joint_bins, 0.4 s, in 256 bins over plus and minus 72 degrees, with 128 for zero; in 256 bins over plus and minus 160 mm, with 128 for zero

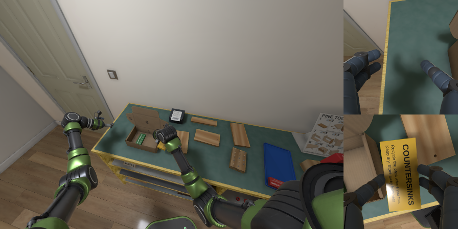R joints -24 11 106 7 -74 141, 577 -31 123, 27 -20 -94, -56 -83 1, 50, tips 0 -32 145, 12 34 147, -12 35 146. L joints 23 38 64 49 -100 30, 765 361 169, 70 -17 -69, -43 -88 -22, 65, tips 0 42 145, 12 -41 146, -12 -41 147. Torso joints 682. Base. Camera 115 -10 840, 70 -11 -71, -15 -99 0

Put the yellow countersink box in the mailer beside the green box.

122 151 92 133 141 119 71 128 128 128 128 128 128 128 128 128 128 128 128 128 128 128 133 128 128 128 128 128 128 128 128 128 128 128 128 128
